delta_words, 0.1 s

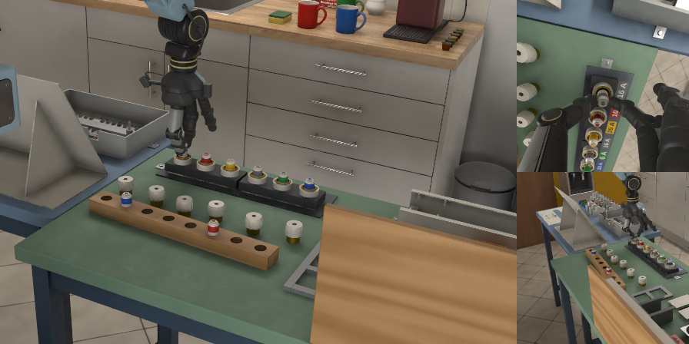R -136 661 1549, 1 100 4, 29 -4 96, 17, tips 0 -21 176, 30 94 176, 0 19 178, -30 108 170. Camera 742, 2 43 90, 100 -5 0

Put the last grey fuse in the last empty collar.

R down 10 tipaway 0 close 15t500507498i500500500m500489497r500500500
